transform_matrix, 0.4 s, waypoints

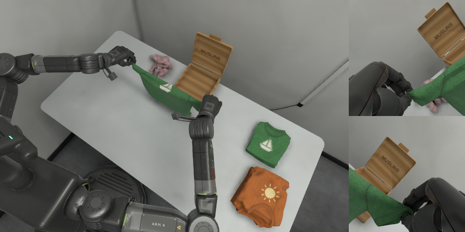R 574 -415 249, 35 1 -94, 94 3 35, 0, tips 15 45 122, 21 58 125, 4 56 124, -12 53 122, -28 55 109. L 652 -12 248, 33 -12 -94, -88 33 -35, 0, tips 14 -50 120, 22 -59 126, 5 -54 124, -13 -52 122, -28 -54 110. Base. Camera 146 -455 1072, 37 17 -91, 39 -92 -1
right matrix: -0.037 0.936 0.351 0.574 0.999 0.034 0.014 -0.415 0.001 0.351 -0.936 0.249; gripper: 0.000; thumb: 0.015 0.045 0.122; index: 0.021 0.058 0.125; middle: 0.004 0.056 0.124; ring: -0.012 0.053 0.122; little: -0.028 0.055 0.109
left matrix: -0.350 -0.878 0.328 0.652 -0.937 0.328 -0.122 -0.012 -0.001 -0.350 -0.937 0.248; gripper: 0.000; thumb: 0.014 -0.050 0.120; index: 0.022 -0.059 0.126; middle: 0.005 -0.054 0.124; ring: -0.013 -0.052 0.122; little: -0.028 -0.054 0.110
base: 0.000 0.000 0.000

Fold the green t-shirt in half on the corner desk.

right matrix: -0.045 0.964 0.263 0.518 0.999 0.044 0.010 -0.403 -0.002 0.264 -0.965 0.196; thumb: 0.019 0.067 0.110; index: 0.020 0.042 0.119; middle: 0.004 0.049 0.121
left matrix: -0.356 -0.903 0.242 0.596 -0.934 0.344 -0.092 -0.002 0.000 -0.259 -0.966 0.196; thumb: 0.019 -0.068 0.110; index: 0.020 -0.040 0.118; middle: 0.004 -0.049 0.121; ring: -0.013 -0.053 0.122; little: -0.028 -0.055 0.110
